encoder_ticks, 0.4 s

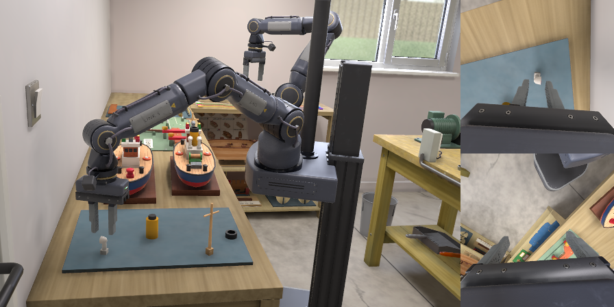R joints -9 -23 -28 108 -30 86 8, 228 -420 325, 0 0 -100, 43 90 1, 110. L joints 50 50 2 48 -17 67 -132, 435 662 77, 0 0 -100, 100 3 0, 31. Torso joints 553. Base. Camera 4 1571 563, 15 -95 -28, -98 -17 6
1944,1785,1725,3279,1712,3028,2137,110,2613,2614,2075,2600,1860,2813,547,31,553,0,0,2048

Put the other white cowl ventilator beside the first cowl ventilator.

1944,1785,1725,3279,1712,3028,2136,110,2619,2639,2074,2602,1858,2786,548,31,553,0,0,2048
